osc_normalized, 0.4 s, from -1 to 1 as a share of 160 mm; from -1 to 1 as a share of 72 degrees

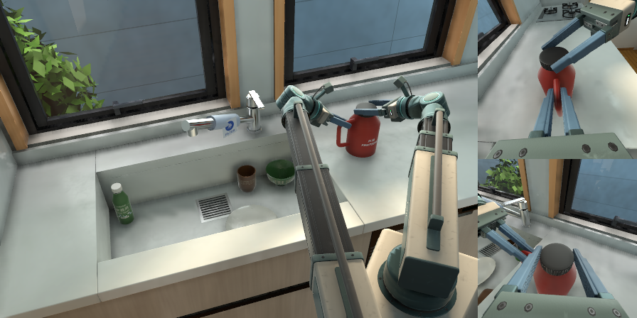R 331 -757 1013, 84 -34 -41, -37 -93 0, 62. L 374 -700 974, -53 -63 -58, -77 64 0, 14. Camera 72 426 1756, 42 -66 -63, -87 -49 -6

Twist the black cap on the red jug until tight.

[-0.008, -0.006, 0.000, 0.006, 0.002, -0.175, -0.32, 0.000, 0.000, 0.000, 0.000, 0.000, 0.000, 1.00]
